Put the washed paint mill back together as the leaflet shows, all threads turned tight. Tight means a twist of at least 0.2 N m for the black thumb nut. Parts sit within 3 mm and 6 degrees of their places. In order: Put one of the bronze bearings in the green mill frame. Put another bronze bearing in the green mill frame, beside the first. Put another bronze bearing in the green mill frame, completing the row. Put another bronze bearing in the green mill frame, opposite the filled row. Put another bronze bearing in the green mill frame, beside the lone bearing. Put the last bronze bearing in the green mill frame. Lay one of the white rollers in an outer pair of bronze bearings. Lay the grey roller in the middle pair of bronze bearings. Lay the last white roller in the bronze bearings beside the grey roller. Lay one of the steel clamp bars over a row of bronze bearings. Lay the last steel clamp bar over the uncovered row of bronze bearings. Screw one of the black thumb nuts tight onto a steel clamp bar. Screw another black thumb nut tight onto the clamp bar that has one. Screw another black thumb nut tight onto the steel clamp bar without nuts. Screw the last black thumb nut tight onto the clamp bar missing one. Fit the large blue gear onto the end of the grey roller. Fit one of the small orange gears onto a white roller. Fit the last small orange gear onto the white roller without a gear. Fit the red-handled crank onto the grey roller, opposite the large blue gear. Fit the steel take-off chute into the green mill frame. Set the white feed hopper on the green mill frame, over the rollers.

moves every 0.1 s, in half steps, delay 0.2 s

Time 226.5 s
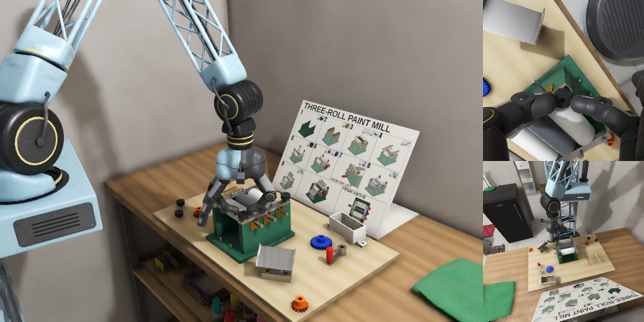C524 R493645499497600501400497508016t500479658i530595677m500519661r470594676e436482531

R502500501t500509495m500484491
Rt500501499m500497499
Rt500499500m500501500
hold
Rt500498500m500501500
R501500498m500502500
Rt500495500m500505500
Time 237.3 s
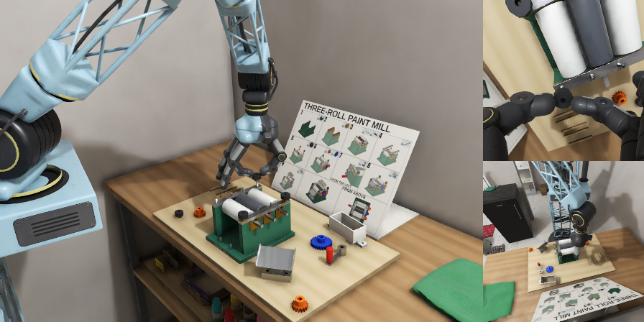C524 R502642544495600497402494479017t500478658i530595676m500519660r470595676e483494463

R500504500
hold
R500504500
R500504500
R500504500
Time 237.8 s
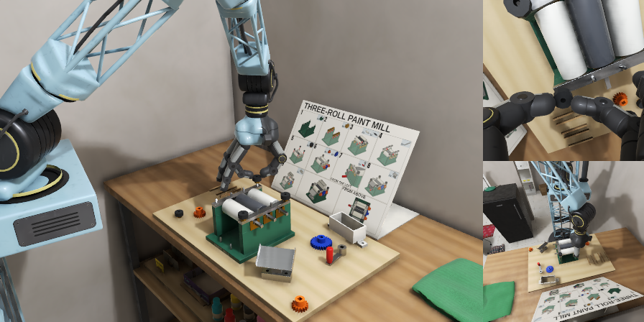C524 R502643543495600497402494479017t500478658i530595676m500519660r470595676e483495463

hold
hold
hold
R500502500
R500504500
R500506500
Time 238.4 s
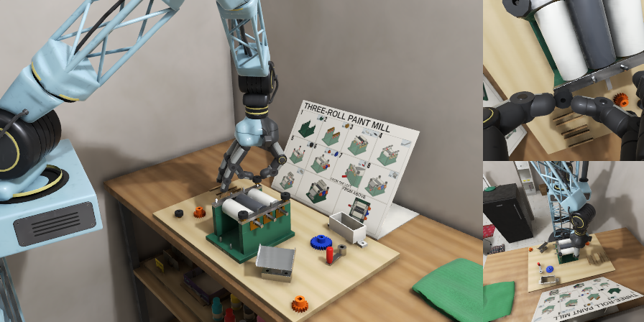C524 R502643543495600497402494479017t500478658i530595676m500519660r470595676e483495463

R500504500500502500500
R500502500500516500500
R500502500500534500500
R498502499501560498500
R498502499501584498500
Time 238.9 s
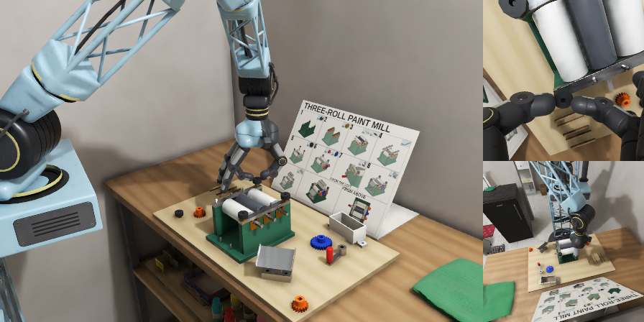C524 R502644543495600498401494488017t500478658i530595676m500519660r470595676e483495465

R498502499498596499500
R500502500498598499500
R498502499498598499500
R498500499498598499500
R498502499498600499500
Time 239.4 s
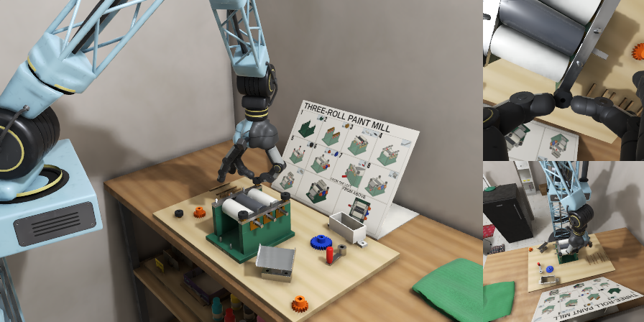C524 R502644543496600501423496564017t500478658i530595676m500519660r470595676e474486475

R498502499498600499500
R498500499498600499500
R498500499498600499500
R498502499498600499500e469488544
R498500499498602499500
